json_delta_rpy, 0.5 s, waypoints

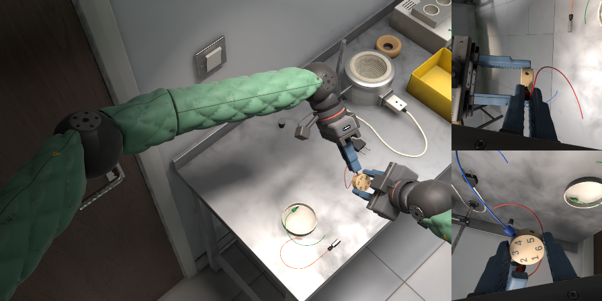R 709 -399 184, 56 45 -70, -82 45 -36, 39. L 738 -374 211, -55 -45 -70, 65 30 -70, 7. Camera 158 -187 1190, 52 9 -85, 8 -100 -6

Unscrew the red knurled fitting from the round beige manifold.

{"right": {"position": {"x": 0.0, "y": 0.0, "z": 0.1}, "grip": 0.27}, "left": {"position": {"x": 20.4, "y": 24.3, "z": 25.0}, "rotation": {"roll": -4.9, "pitch": -6.0, "yaw": -10.3}, "grip": 0.00}}
